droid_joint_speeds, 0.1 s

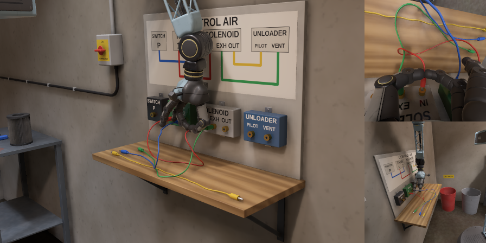R joints 19 67 -14 101 -111 -27 16, 629 -263 117, 12 18 -98, 27 94 20, 0, tips 0 -13 158, 30 96 175, 0 7 160, -30 101 173. Torso joints 862. Camera -527 -886 433, 85 48 -21, 48 -88 -3

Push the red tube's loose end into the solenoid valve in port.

[-0.02, -0.03, -0.02, 0.01, -0.01, -0.02, 0.03, 1.00, 0.000, 0.000, 0.000, 0.000, 0.000, 0.000, 0.000, 0.000, 0.000, 0.000, 0.000, 0.000, 0.000]
